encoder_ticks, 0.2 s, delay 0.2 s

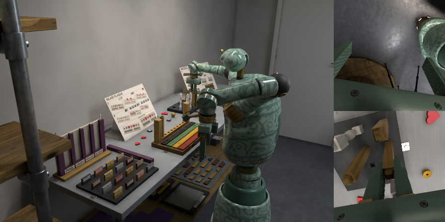R joints 103 76 -90 71 -129 115 61, 469 -594 154, -1 -1 -100, -97 25 1, 15. L joints 54 147 -56 117 153 -92 5, 176 563 275, 0 1 -100, 0 -100 -1, 110. Torso joints 279. Base. Camera 13 1641 839, 27 -90 -35, -96 -29 0
3224,2909,1027,2850,578,3361,2741,15,2659,3723,1413,3379,3788,998,2106,110,279,0,0,2048

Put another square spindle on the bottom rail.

3273,2901,1024,2838,536,3429,2698,8,2659,3723,1413,3379,3788,998,2106,110,279,0,0,2048
